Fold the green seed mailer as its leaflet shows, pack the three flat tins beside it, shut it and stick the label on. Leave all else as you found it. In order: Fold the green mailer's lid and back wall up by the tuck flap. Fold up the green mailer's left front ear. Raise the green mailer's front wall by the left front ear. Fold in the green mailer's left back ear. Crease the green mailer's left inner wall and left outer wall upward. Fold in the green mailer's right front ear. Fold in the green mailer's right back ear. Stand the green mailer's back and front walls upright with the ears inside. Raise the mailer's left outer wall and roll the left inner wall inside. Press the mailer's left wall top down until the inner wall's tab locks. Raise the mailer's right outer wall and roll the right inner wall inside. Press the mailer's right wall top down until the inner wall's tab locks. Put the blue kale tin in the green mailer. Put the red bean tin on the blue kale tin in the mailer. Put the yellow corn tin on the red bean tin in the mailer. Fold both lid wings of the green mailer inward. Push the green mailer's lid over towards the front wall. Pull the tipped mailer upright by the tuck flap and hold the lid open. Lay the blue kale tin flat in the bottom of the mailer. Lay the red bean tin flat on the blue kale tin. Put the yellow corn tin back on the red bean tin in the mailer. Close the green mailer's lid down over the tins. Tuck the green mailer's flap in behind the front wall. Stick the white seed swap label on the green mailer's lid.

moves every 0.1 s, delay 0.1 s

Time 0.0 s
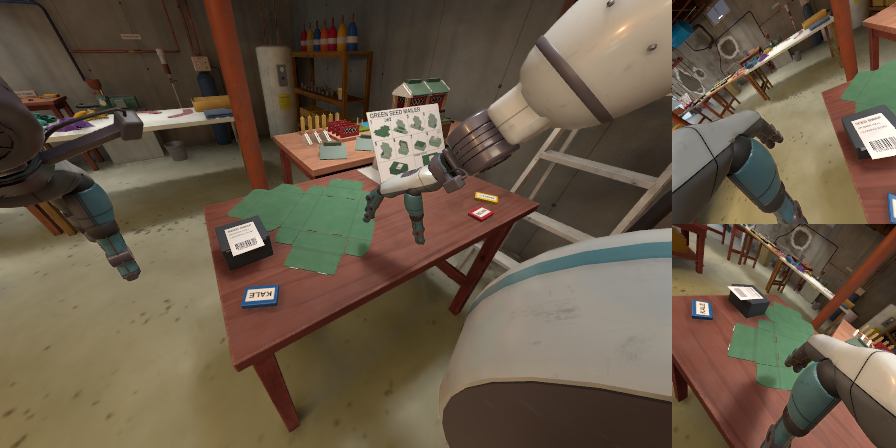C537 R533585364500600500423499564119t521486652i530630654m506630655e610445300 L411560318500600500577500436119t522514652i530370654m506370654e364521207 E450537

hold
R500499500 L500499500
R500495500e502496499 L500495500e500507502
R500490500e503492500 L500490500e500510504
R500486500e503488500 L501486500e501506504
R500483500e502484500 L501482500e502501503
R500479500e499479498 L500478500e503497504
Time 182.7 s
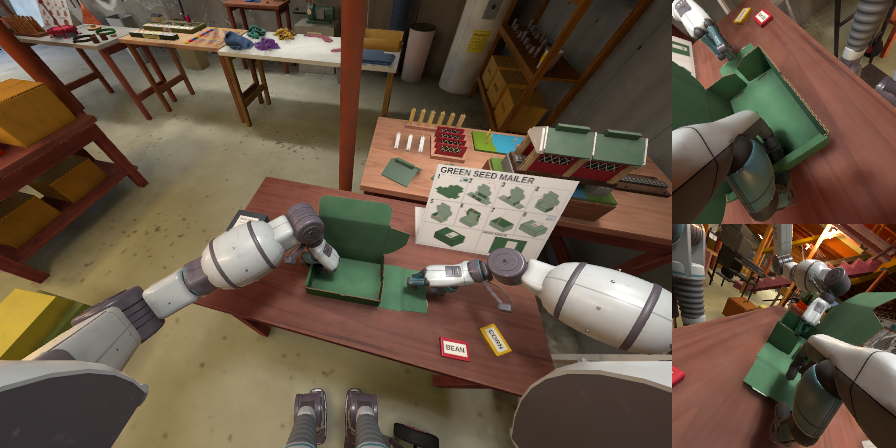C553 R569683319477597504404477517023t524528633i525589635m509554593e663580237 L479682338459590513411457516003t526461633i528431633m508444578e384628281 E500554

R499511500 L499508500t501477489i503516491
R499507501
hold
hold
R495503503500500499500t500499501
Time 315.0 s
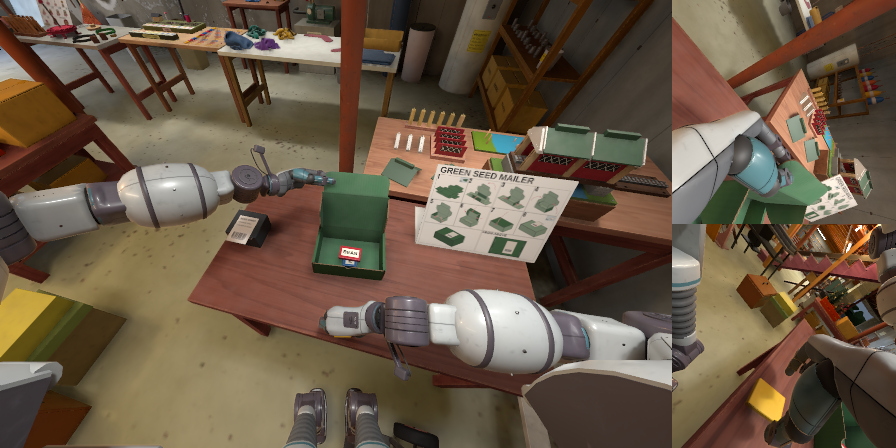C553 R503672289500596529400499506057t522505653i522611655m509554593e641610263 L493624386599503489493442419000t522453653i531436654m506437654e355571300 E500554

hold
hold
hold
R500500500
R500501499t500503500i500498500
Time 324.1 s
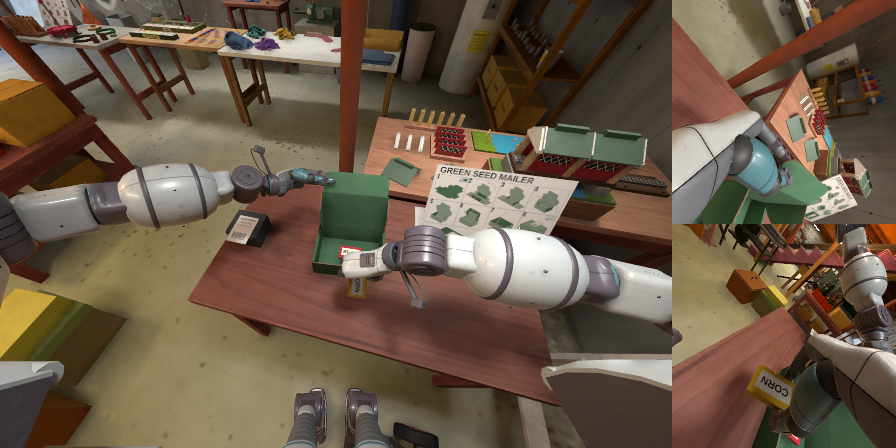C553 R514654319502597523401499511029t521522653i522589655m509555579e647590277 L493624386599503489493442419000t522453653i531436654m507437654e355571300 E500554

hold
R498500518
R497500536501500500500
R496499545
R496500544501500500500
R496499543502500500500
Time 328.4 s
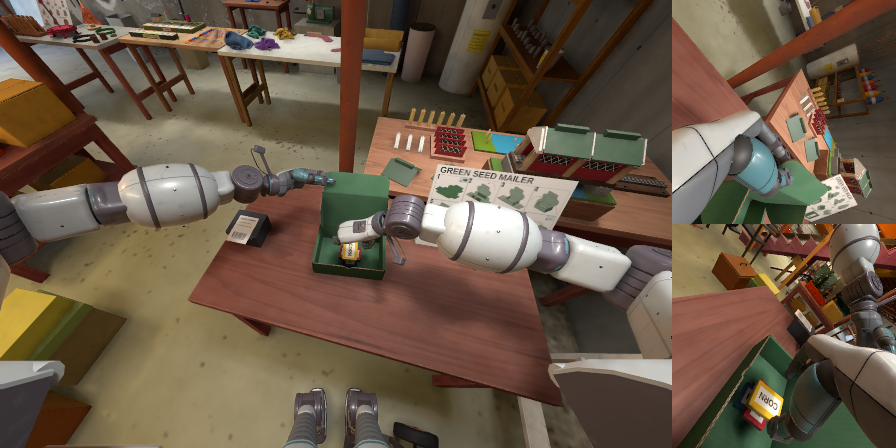C553 R512658347502597526401498516045t521513653i522603654m509554592e639594288 L493625386599503489493442419000t522453653i531436654m507437654e355571300 E500554

R527475472491508503500
R538483479493511503500
R546488485494512502500
R549491488495512502500
R549491491496512502500
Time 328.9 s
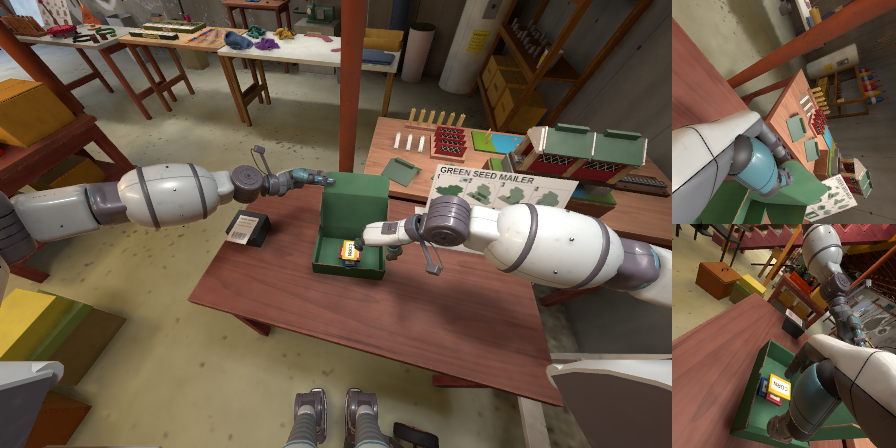C553 R530648334501599513406496534045t521513653i522603654m509554592e653581273 L493624386599503489493442419000t522453653i531436654m507437654e355571300 E500554

R549491494496512502500
R544491498494513502500
R537493503493514503500
R532494507492515504500
R530493510492516505500
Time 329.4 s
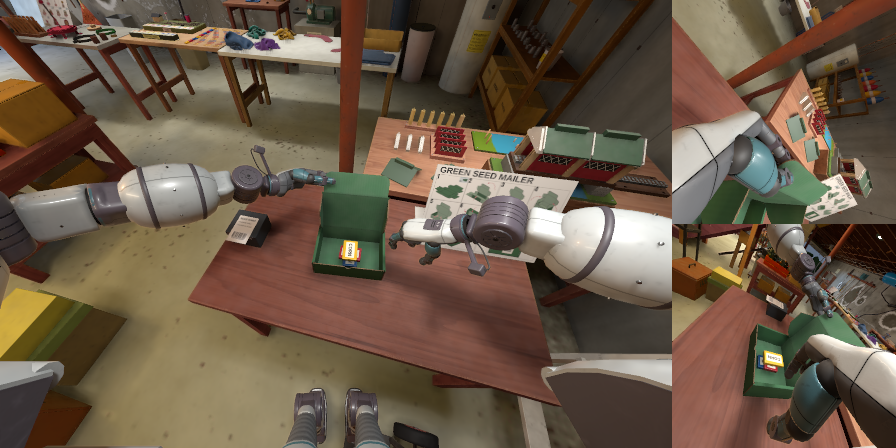C553 R552643332498600503417496556045t521513653i522603654m509554592e665564254 L493624386599503489493442419000t522453653i531436654m507437654e355571300 E500554

R530493511492516505500
R529493511492515505500
R523494509494512504500
R511497505497506501500
hold
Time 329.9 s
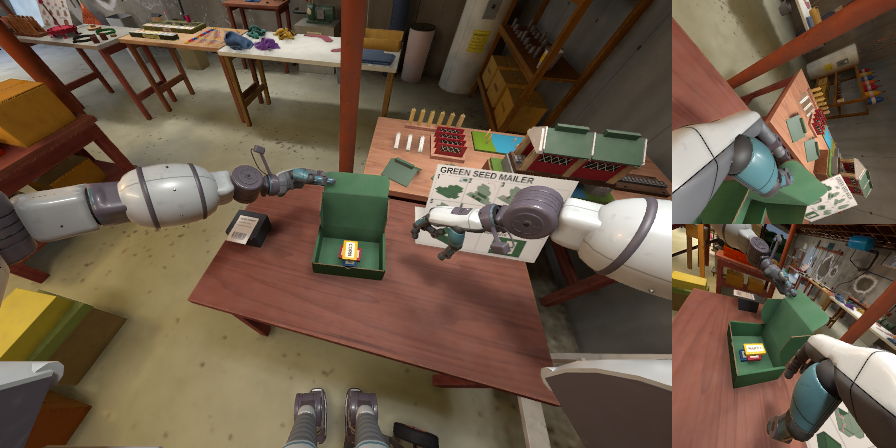C553 R566639337489599492434498575045t521513653i522603654m509554592e668555246 L493624386599503489493442419000t522453653i531436654m507437654e355571300 E500554

hold
R500500500500500500500
hold
hold
Rt500499500i500501500m499500501
Rt500494501i501508501m499501514
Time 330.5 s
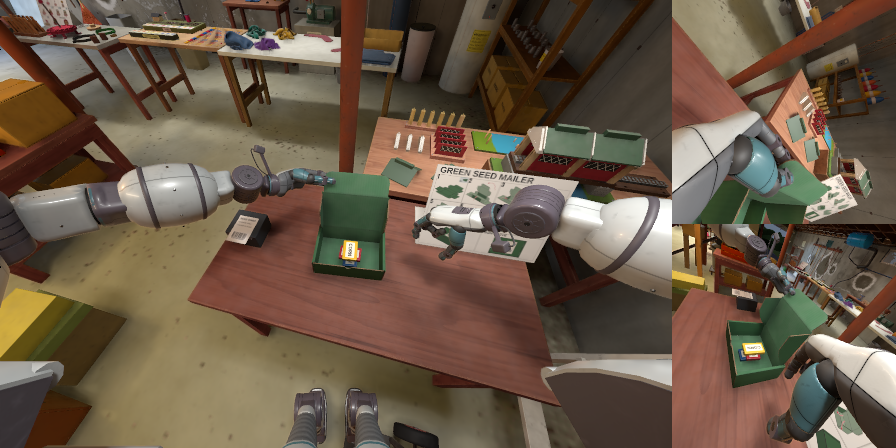C553 R566639337489599492435499576045t521513653i522603654m509554592e668555246 L493624386599503489493442419000t522453653i531436654m507437654e355571300 E500554

Rt500484501i504513502m498514539
Rt500479499i506521499m497550556
Rt500481498i507515499m498566546
Rt500488498i505511498m499554521
Ri502506499m500528502
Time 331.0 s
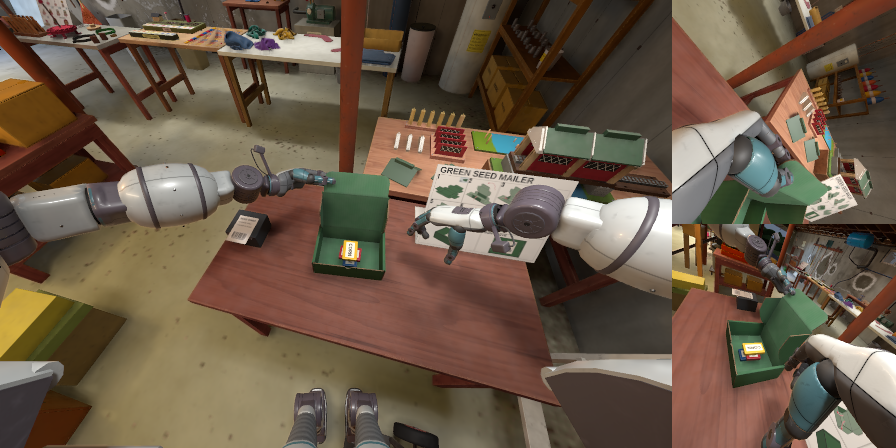C553 R566639337489599492435499576098t521492653i527624654m506597651e668555246 L493624386599503489493442419000t522453653i531436654m507437654e355571300 E500554

Rm500515499
Ri500501500
L500500500501500500500
L499499493505500499500
L499497485510500499500
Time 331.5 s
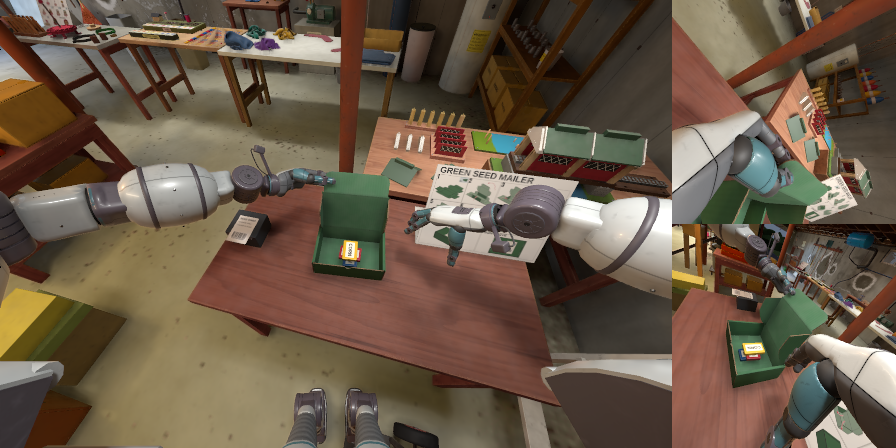C553 R566639337489599492435499576119t521486652i530630653m505630654e668555246 L493624386599504489493442419000t522453653i531436654m507437654e355571300 E500554

L498497479513500498500
R500500500 L497497477514500498500
L498499478514500498500
L498499479514500498500
L498501480513500497500
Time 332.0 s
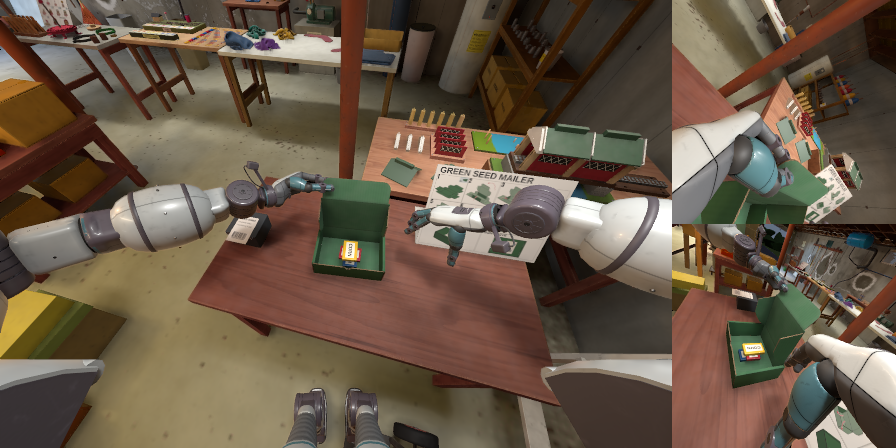C553 R566639337489599492435499576119t521486652i530630654m505630654e668555246 L492623377599504489492461408000t522453653i531436654m507437654e351583287 E500554

L498502480513500497500
L499503480513500498500
L499503480513500498500e510544459
L499504480513501497500e515547457
L499506479513501497500
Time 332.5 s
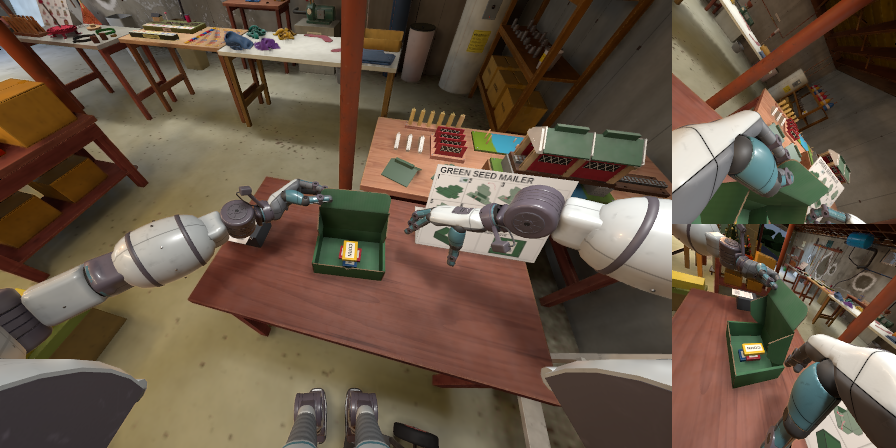C553 R566639337489599492435499576119t521486652i530630654m505630654e668555246 L491623366599504490491483402000t522453653i531436654m507437654e352604268 E500554

L499508479514500497500
L499509479514500497500
L499510479514500498500
L499510480514500498500
L499510484512500498500
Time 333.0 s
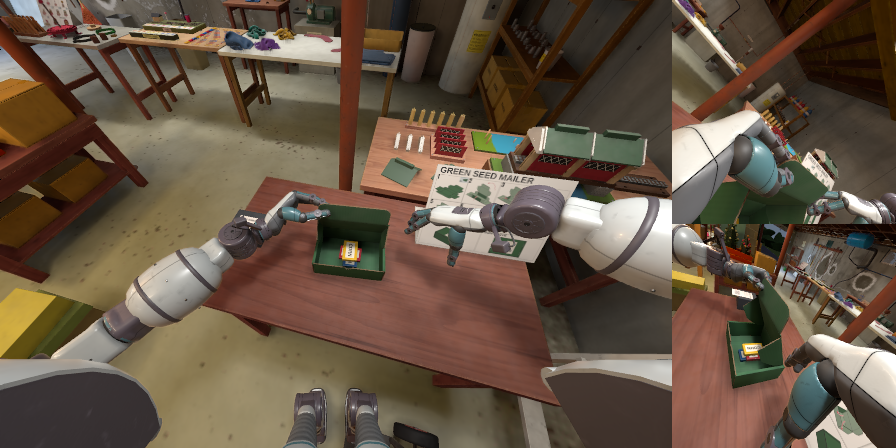C553 R566639337489599492435499576119t521486652i530630654m505630654e668555246 L489625355600503490490508401000t523453653i531436654m507437654e364626245 E500554

L500507491507500498500
hold
hold
R490495510501507501500t500506501i500499500m500499500 L500505497505500499500
R480490519502514502500t500509501i500496501m500495500 L499508491510500499500
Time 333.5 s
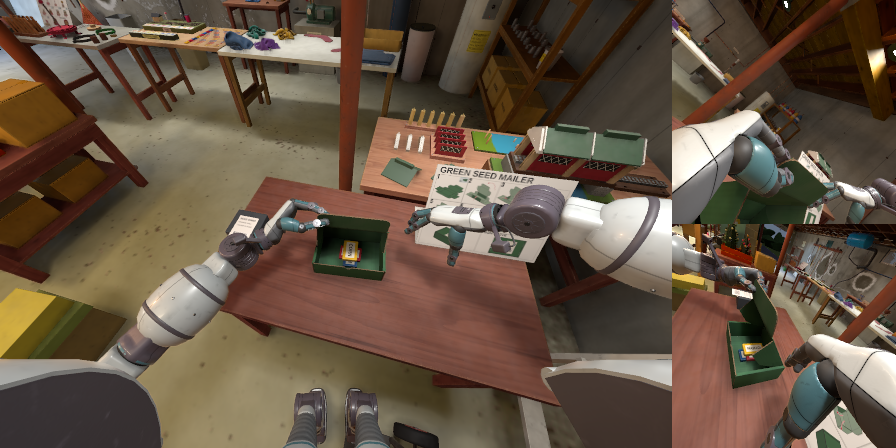C553 R566639337489599492435499576119t521486652i530630654m505630654e668555246 L489628351600502491491519402000t522453653i531436654m507437654e372635235 E500554

R475487523503518503500t500511501i500493501m500492500 L498511488512500498500
R475486523504518503500i500491500m500490500e494516519 L498511489512500498500
R475487522504518503500t500506500i500490500m500489500 L498511489512500498500
R474488520504518503500t500505500i500496500m500495500 L498510490512500498500
R471490515504518503500i500496500m500495500 L498511489512500498500
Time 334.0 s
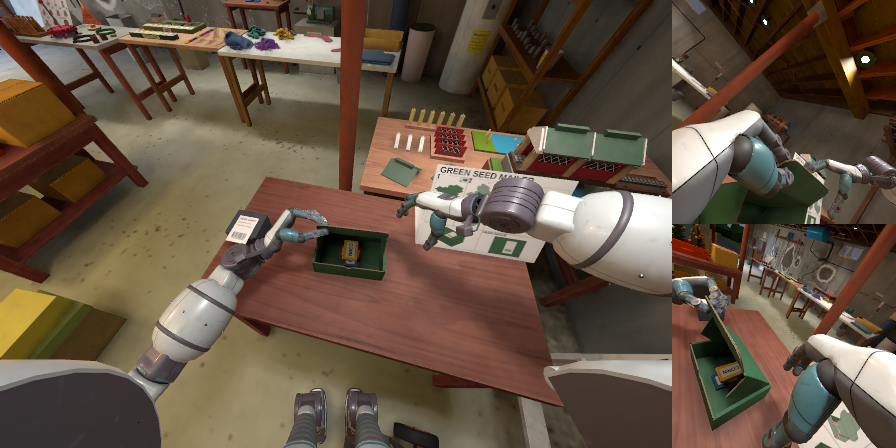C553 R554633348483599501459493591099t521499653i530618654m506619654e665563255 L488632345600501491492538408000t522453653i531436654m507437654e386644224 E500554

R467492511504517501500t500504500m500499500 L499511490512500498500e523511489
R462494506505517500500t500508500i500494500m500497500 L499512490512501498500
R457497502505517499500t499500500i500498500 L498512491512501498500
R456498499505517499500t500498500 L498512491512500498500
R456498498505516498500i500501500e452551542 L499511491512500499500
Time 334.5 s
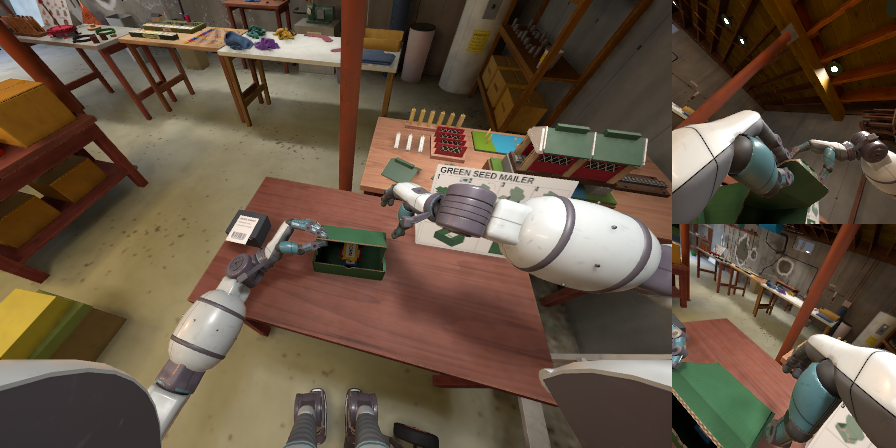C553 R536629353483598513490485598086t521507653i530612655m506614654e654583271 L487637339600500491493557418000t522453653i531436654m507437654e398650217 E500554

R457499496505515498500e448547541 L499507494
R459500495504513498500e448542536
R466503493e457532526
R472503492501502499500e469521517 L500500501501500500500
R477504492e476516512 L500501500
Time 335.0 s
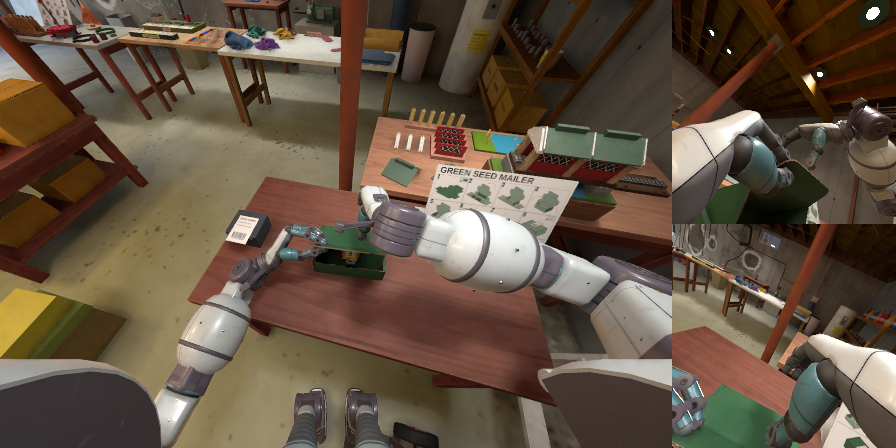C553 R516629351489597523512479597089t521503653i530613655m506614654e630606289 L487640336600500491494565424000t522453653i531436654m507437654e403652216 E500554

R480504492e479513510
R487504495e487508506
hold
hold
hold
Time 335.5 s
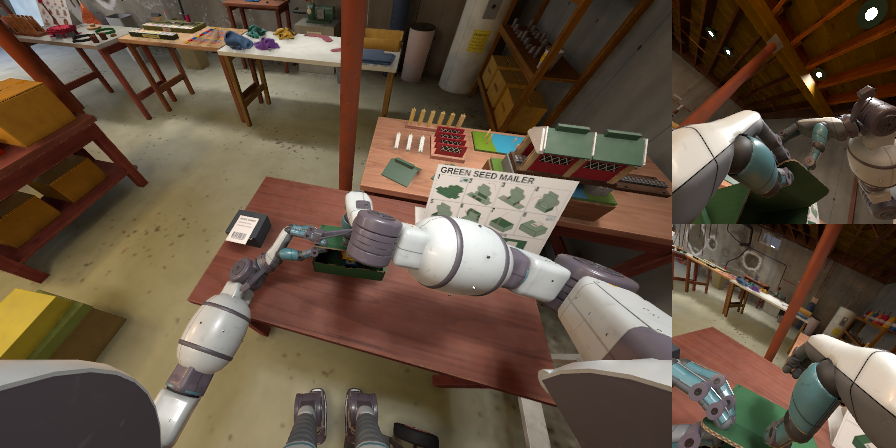C553 R507630348489597523513478597089t521503653i530613655m506614654e621611293 L487640336600500491494566425000t522453653i531436654m507437654e404652216 E500554

R500501498500501500500 Lt503473489i498517492m500509496
R500502497 Lt501491497i499506498m500503499
R500503496 Lt500501500i500499500m500499500
R501503496500501500500
hold
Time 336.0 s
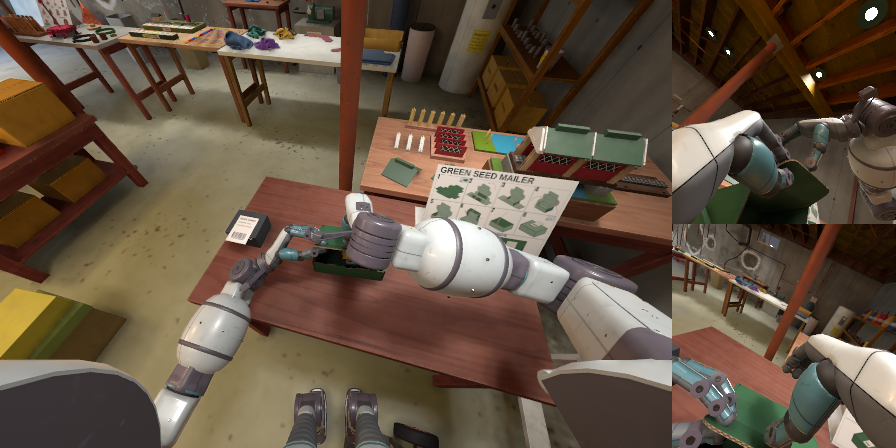C553 R507631347490597524513478597089t521503653i530613655m506614654e621612292 L487640336600500491494566425000t522454653i531435655m507436655e403652216 E500554

L498500500t500501500i500500499m500499500
R500500500 L486499502t500502500i500497500m500497500
L473499503t500506500i500492500m500490500
L468500506501500502500t499509499i499488500m500488499
L471501509502499505500t499510500i499488500m500487500e480492507
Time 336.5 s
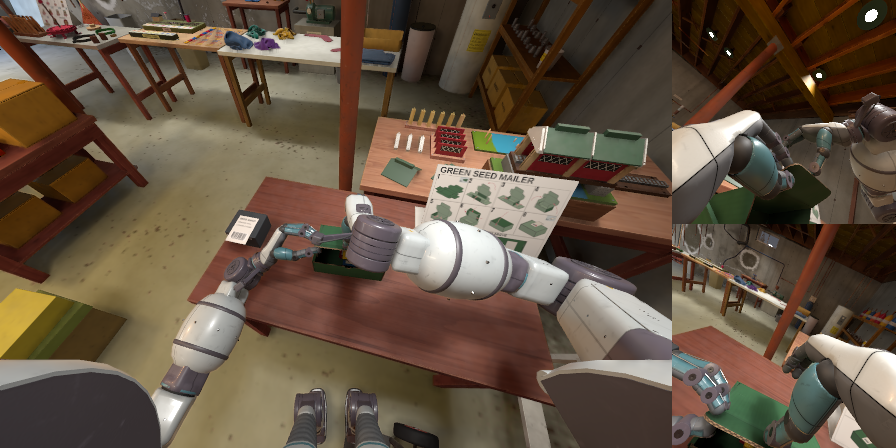C553 R507631346490597524514478596089t522503653i530613655m506614654e620612292 L481640337600500491494566425006t522458653i531431654m507431655e401651216 E500554

L477503514505497510500t499510500i499488500m499489500e477490511
Rt500498500 L483505517507496514500t500511500i500489500m499489500
L486505518509496517500t500509500i500490500m499490500
L487506519509496517500
L487506519509496517500t500502500m500497500
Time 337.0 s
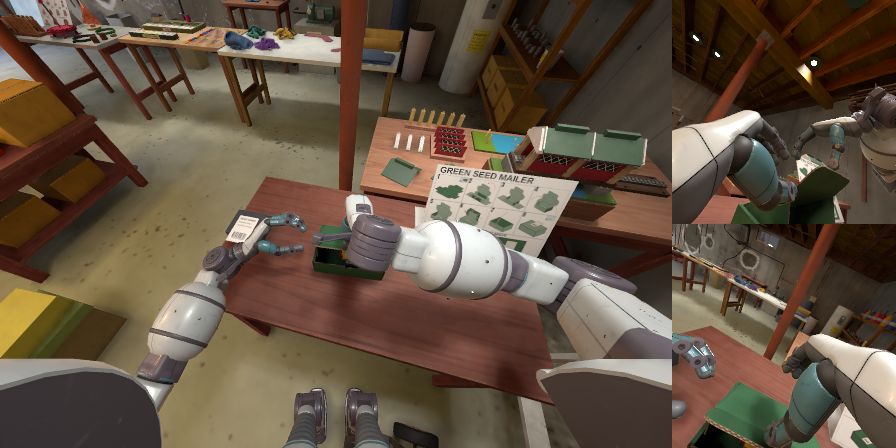C553 R507632347490597524514478596089t521503653i530613655m506614654e621612292 L469643344598520497484571431041t521473653i530412654m506412654e390646221 E500554

L488506519508495517500
L491506519508495517500
L495506519508496517500e481489514
Rt500498500 L497507521508499516500e481487523
L499510523506503516500e483487532
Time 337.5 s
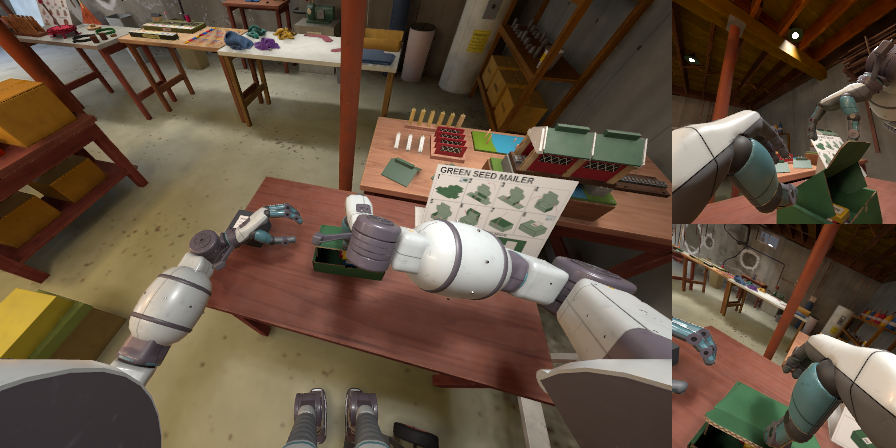C553 R507632347490597524514478596089t521503653i530613655m506614654e621612292 L463648356586551510464573441046t521475653i530409654m506409654e379640231 E500554

L502511527504508516500
L505513528501511515500
L508510531501512515500
L511510531501512515500
L512509531501512515500
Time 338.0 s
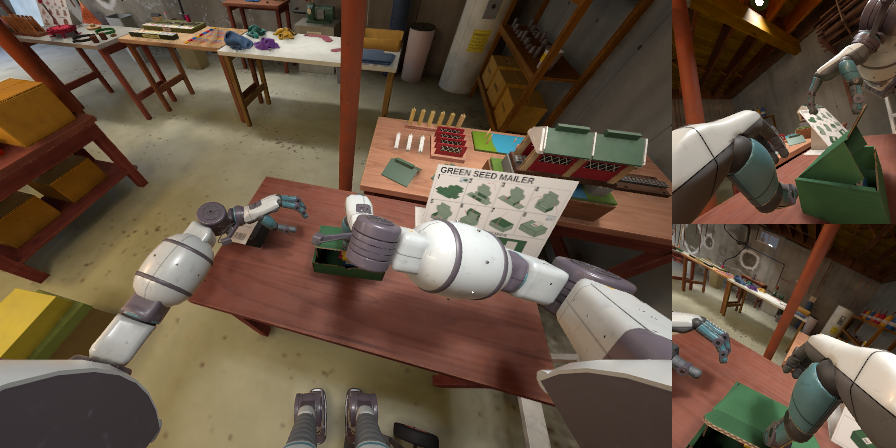C553 R507631346490597524514478596090t521502653i530613655m506614654e621612292 L465654369572570502439564452046t521475653i530409654m506409654e376634252 E500554

L512509531500512515500
L513508532501512515500
L515508530501513515500
L522509523502513514500
L530511516504513512500
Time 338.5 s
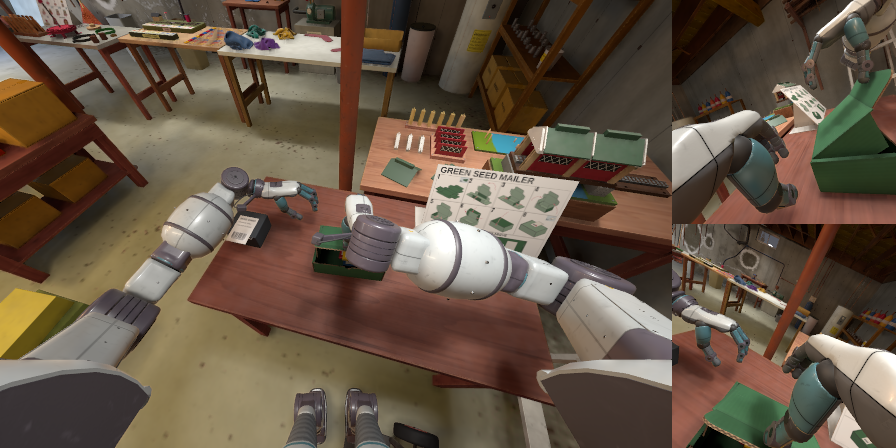C553 R507632346490597524514478596090t521502653i530613655m506614654e621612292 L472660386547587487414543473046t521475653i530409654m506409654e386624287 E500554

Rt499500500 L538513506504514510500e527491534
L543513499505514508500e527494528
L544513496505513507500
L542514495504512507500
Rt500499500 L527507498503508504500
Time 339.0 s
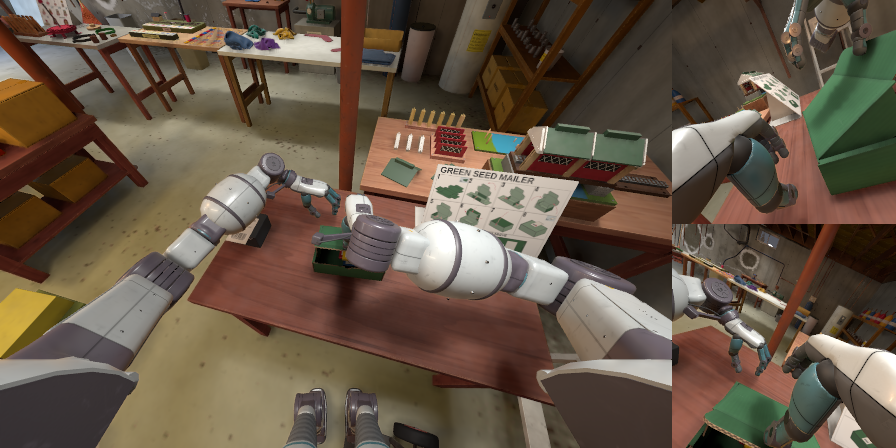C553 R507632347490597524514478596090t521503653i530613655m506614654e621612292 L490667387530594485405530496046t521475653i530409654m506409654e398622300 E500554

L510502499
hold
hold
hold
hold
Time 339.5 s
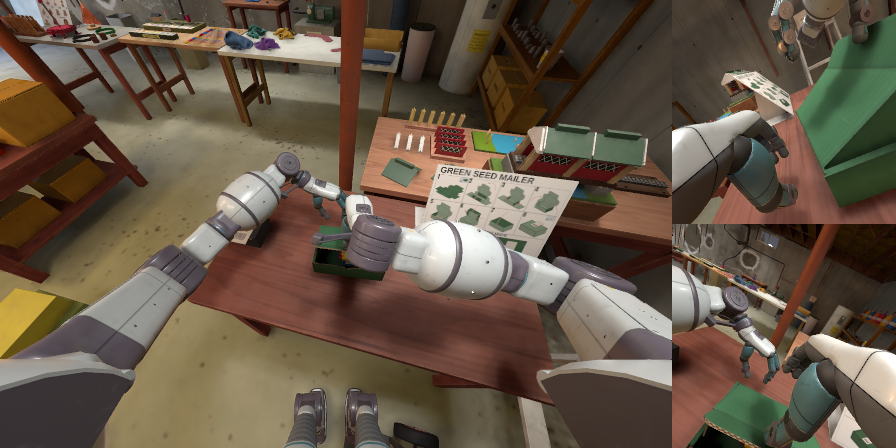C553 R507632347490597524514478596089t521503653i530613655m506614654e621612292 L497669387526595485404527504046t521475653i530409654m506409654e403622304 E500554

hold
Rt500499499 L500500499
hold
hold
hold
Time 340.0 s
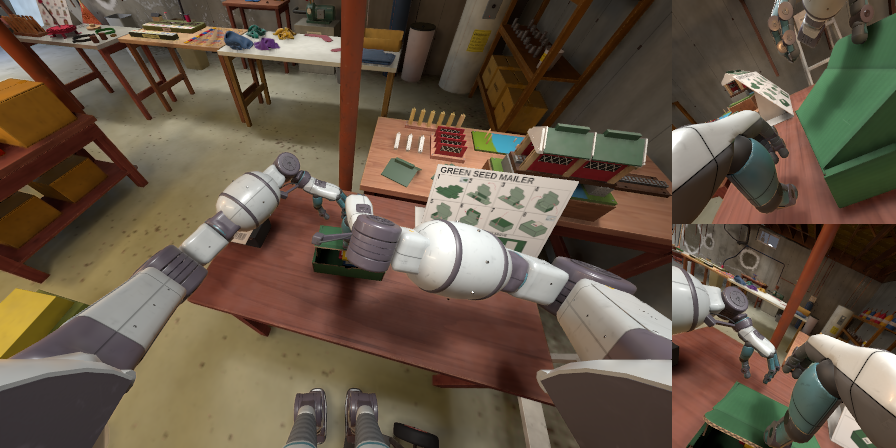C553 R507632347490597524514478596089t521503653i530613655m506614654e621612292 L497669387526595485404527504046t521475653i530409654m506409654e403622303 E500554

R499510492502500500500 L502502496
R498521484504499499500t500498500 L504504491
R497527480506499499500 L506505488
R498526482507500499500e503511482 L506504489
R498528483507500499500e503510482 L506504489500499500500
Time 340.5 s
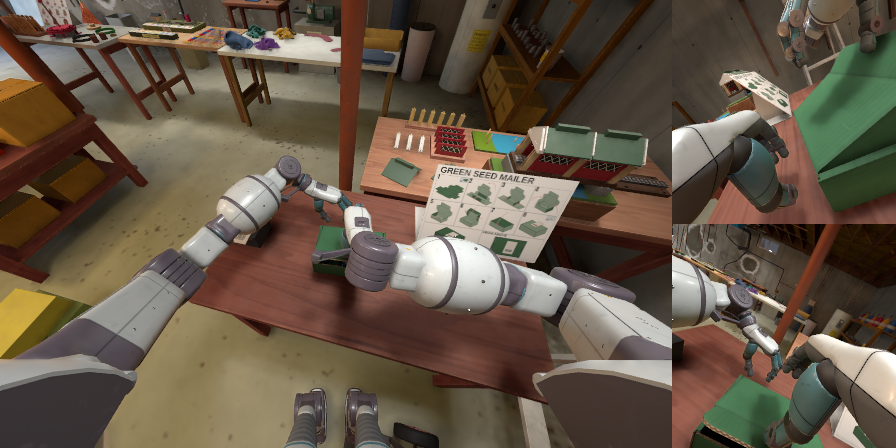C553 R507638342490595529513473595090t521503653i530613655m506614654e621616287 L498671384526595485404527504046t521475653i530409654m506409654e402623301 E500554

R498528485507500499500e502511482 L505505489
R498527488506500499500e501511483 L504505489
R499524491506500500500e501509486 L504504490
R499521493505500500500t500498501e501506489 L503503492
R499521493503500500500 L501503494
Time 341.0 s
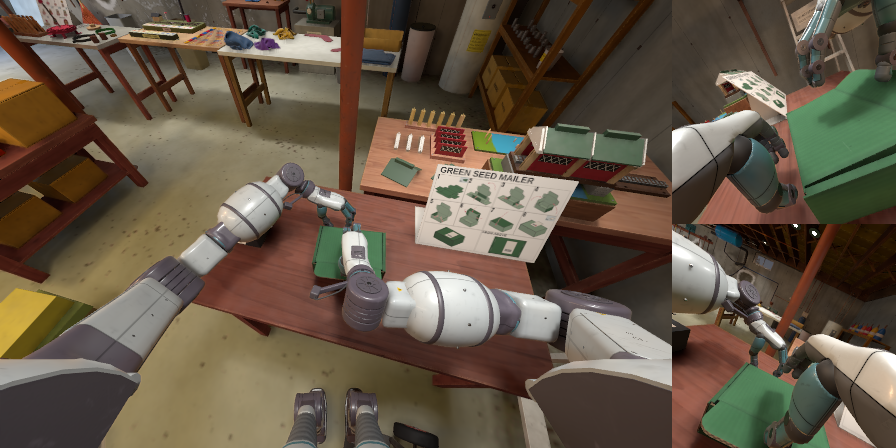C553 R506652335492591540513461591090t521503653i530613655m506614654e622622278 L501673378526596486404527503046t521475653i530409654m506409654e401626298 E500554

R499519496504500499500 L500499497
R499519497504500499500 L499500496
R500518499506500499500 L499501495
R500515501507500499500 L499500496
R501515504506500499500t501498499e499503497
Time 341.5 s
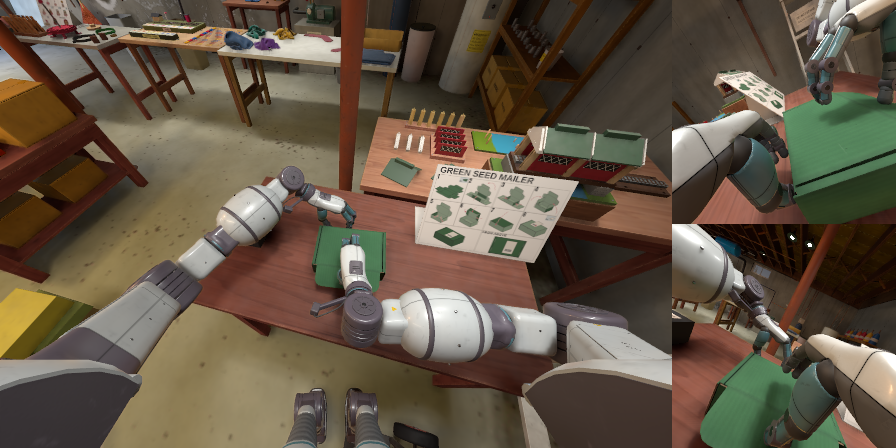C553 R506661333493588547512454588090t521503654i530613655m506614654e621625273 L501673376526596486404527503046t521475653i530409654m506409654e400627296 E500554

R501514506505500500500e499501500
R501511506
R501506504502500500500t500501500
hold
hold
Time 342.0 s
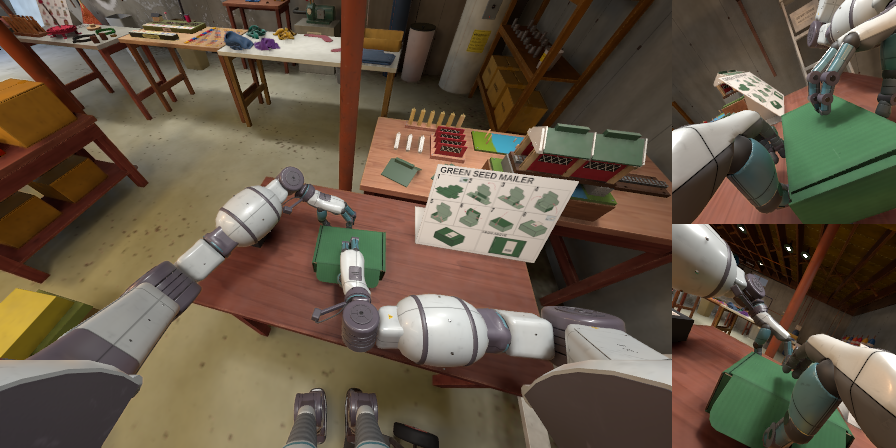C553 R506666335493585552512449585092t522500653i530613655m506614654e621626272 L501673375526596486404527503046t521475653i530409654m506409654e399627296 E500554

R500498497497500500500t499503500 L500500499i500501501
R500494490493500501500 L500500498500499500500
R499493486491500501500 L500500498
R499493484491499501500
R498489487491499501500
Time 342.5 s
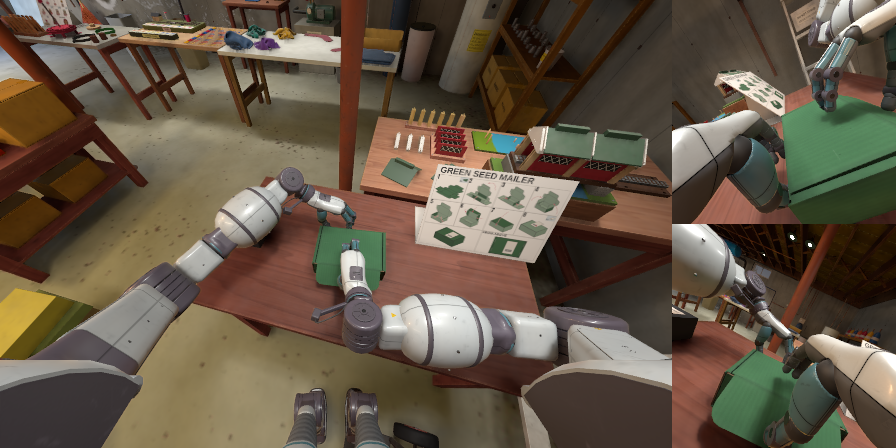C553 R505664330492589544512457589089t521503653i530613655m506614654e622625272 L501673374526595486404527502046t521475653i530410655m506409654e399627294 E500554

R499486492491500501500e500496508
R499490497494500500500t500500501
Li500499499
hold
hold
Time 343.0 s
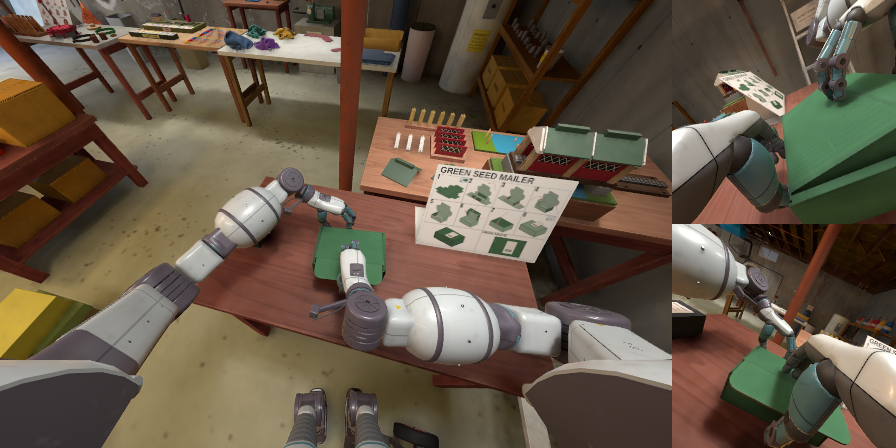C553 R505660326491594533512468594090t521503654i530613655m506614654e622624274 L501673374526595486404527502045t521475653i530410655m506409654e399627294 E500554

R501499506494500501500
R503498511489499502500t500500499
R503496512496499501500
R502495510507500499500m501499501
R501495510512500499500
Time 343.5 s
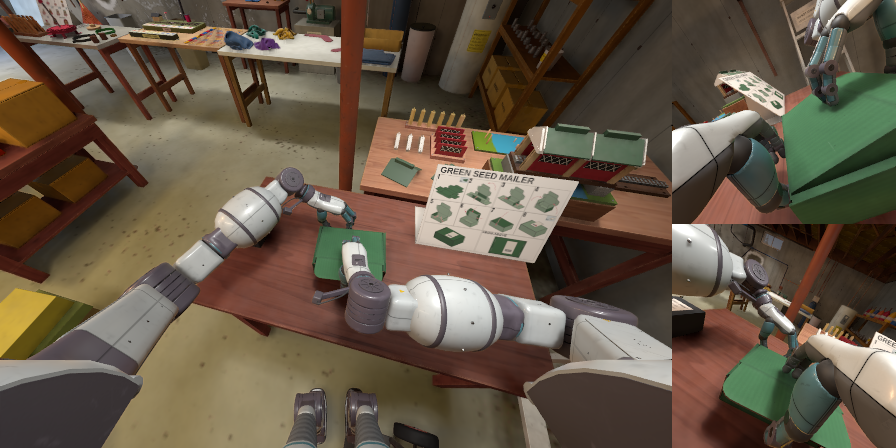C553 R506659329489596526512475596090t521503653i530613655m506614654e623622276 L501673374526596486404527502046t521475653i530409654m506409654e399627294 E500554

R501495511511500499500e500499501
R501497513508500499500m500499500e500497504
R501498515505500499500e500497504 Li500500501
R502499515m499500499e501496504
R502500516e501495506
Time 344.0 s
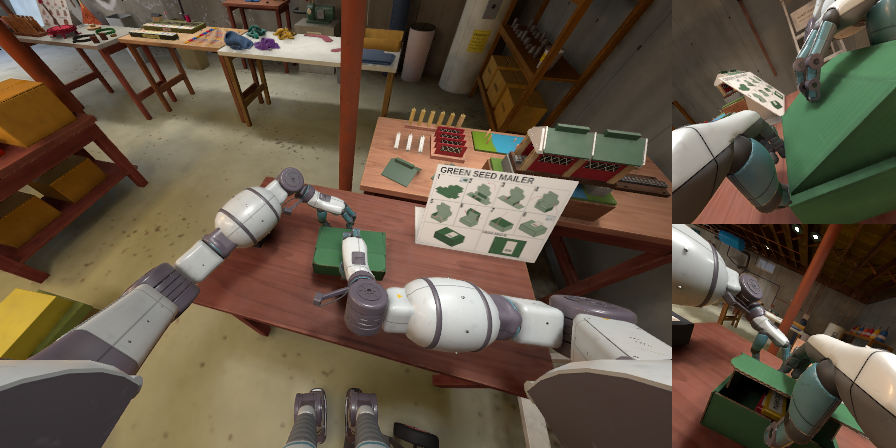C553 R506656336492591541511460591089t521503653i530613655m506613655e623621276 L501673374526596486404527502046t521475653i530409654m506409654e399627295 E500554

R503502518498500501500t500500501e502494508
R503504520495500501500e502493509
R503507520492500501500e501493509 Li501501499
R503510519490500501500m500498501e500493510 Lt502500501i502501499
R503513514487501501500t501508501i500492501m500495501e500494509 Lt503499501
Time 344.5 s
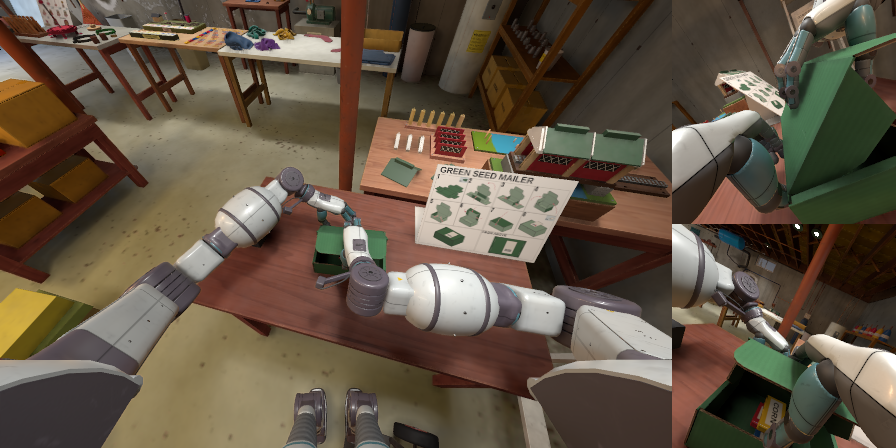C553 R507656345490592539511462592098t521499653i530617654m506618654e624618281 L501673375526596486404527502046t520475653i529409655m506409654e399627295 E500554

R502514509485500501500e499494509
R501512504485500502500m500491501e499494508
R500514500485500502500
R500514498485500501500t500506501m500491501
R500514497485500501500t500507501
